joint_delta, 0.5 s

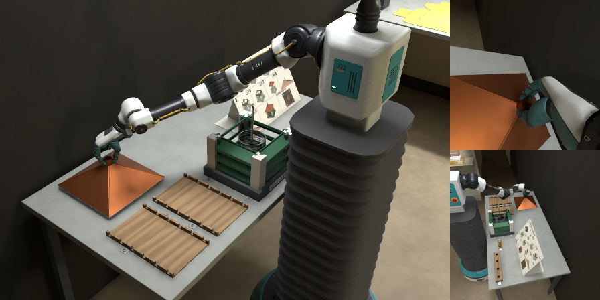R joints 16 48 47 35 -41 20, 392 -719 106, 0 0 -100, 71 -70 0, 18, tips 17 31 124, 24 63 125, 7 65 124, -10 41 60, -21 40 54. Torso joints 458. Base. Camera 1314 514 1222, -65 -49 -58, -61 79 1

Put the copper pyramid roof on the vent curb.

R455533578511464547485t503540479i496478491m498479490r500501496l500501498 B500500500
